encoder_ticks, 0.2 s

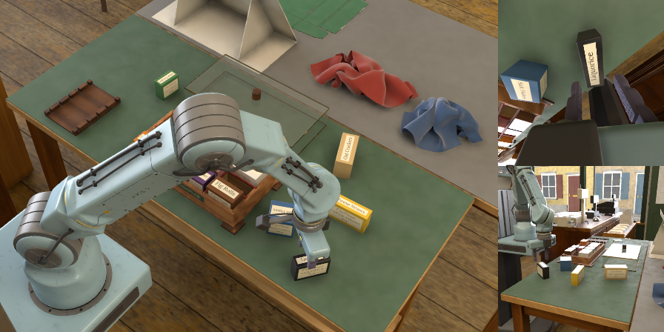R joints 58 41 20 109 -34 40 4, 416 -334 88, 0 0 -100, -60 -80 0, 45. Torso joints 583. Base. Camera -266 -661 1219, 53 37 -76, 60 -80 3
2709,2512,2281,3292,1662,2497,2098,45,583,0,0,2048

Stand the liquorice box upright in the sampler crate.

2693,2543,2263,3266,1656,2486,2112,45,583,0,0,2048
